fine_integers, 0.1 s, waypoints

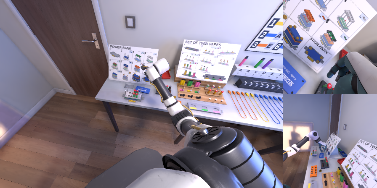R 525 -457 125, 1 -1 -100, 81 -59 1, 12, tips 15 28 124, 15 66 126, 7 43 74, -10 40 66, -21 39 59. Base. Head -32 47. Camera 76 -47 646, 55 -36 -75, -53 -85 2
52487,-45712,12469,27893,14205,52,1159,1475,2801,12398,1512,6600,12567,652,4319,7393,-977,3998,6565,-2106,3936,5917,0,0,0,-5601,8202

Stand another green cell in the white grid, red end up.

52323,-48837,12172,28388,13244,9,1129,1457,2789,12398,1498,6565,12559,647,4329,7414,-982,3985,6565,-2079,3934,5913,21,8,-2,-5438,8258
